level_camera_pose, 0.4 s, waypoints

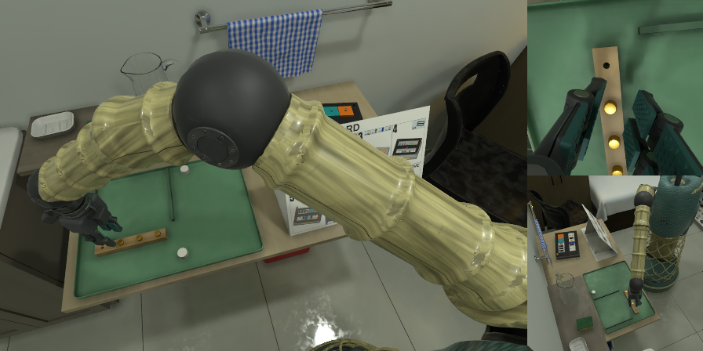R -409 718 309, 0 100 -1, 11 1 99, 29. Base. Camera 800, 0 82 57, 100 0 0
R398679327500600499511501599029 B500500500

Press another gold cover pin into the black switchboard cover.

R398689327
